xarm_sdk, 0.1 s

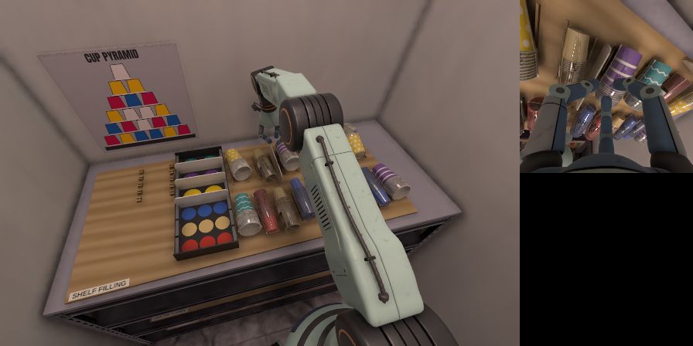R 655 -178 131, -4 -18 -98, -22 -96 18, 24, tips 0 -20 146, 17 10 146, -17 10 146. Base. Camera 40 177 737, 59 -28 -75, -43 -90 0
arm.set_servo_cartesian([654.6, -177.8, 131.0, 169.6, 0.1, -13.1])
arm.set_gripper_position(144)
arm.move_thumb(0.0, -20.1, 146.2)
arm.move_index(17.4, 9.8, 146.5)
arm.move_middle(-17.3, 10.0, 146.2)
base.move(0.0, 0.0, 0.0)

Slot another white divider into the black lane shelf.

arm.set_servo_cartesian([649.9, -176.1, 123.0, 169.6, 0.1, -13.1])
arm.set_gripper_position(146)
arm.move_thumb(0.0, -20.0, 146.2)
arm.move_index(17.0, 9.7, 146.5)
arm.move_middle(-17.0, 9.8, 146.2)
base.move(0.0, 0.2, 0.0)
